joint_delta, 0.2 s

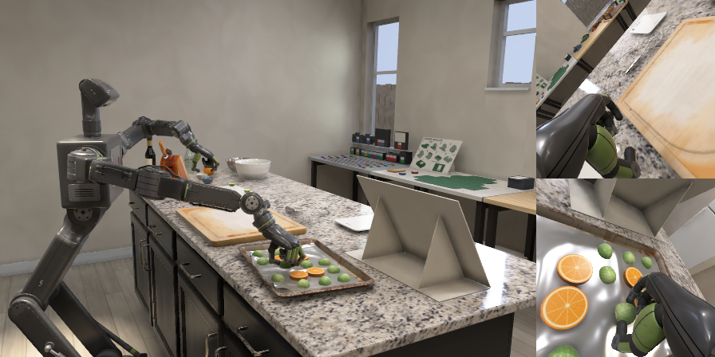R joints 85 42 -101 38 -95 43 -156, 678 -481 16, 0 0 -100, 93 -36 0, 18, tips 17 23 107, 17 68 108, 6 44 67, -10 42 60, -21 41 54. L joints 132 72 -120 129 75 -70 58, 429 277 179, 0 1 -100, -100 1 0, 29, tips 16 -16 107, 16 -78 107, 7 -44 74, -10 -41 66, -21 -39 59. Torso joints 451. Base. Camera 470 -1796 534, 11 98 -18, 99 -12 0

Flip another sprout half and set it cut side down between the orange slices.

R508463470487453523629485t499503498i500495498m500500500r500500500l500500500 L500500500500500500500499t500500500i500500500m500500500r500500500l500499499 B500500500
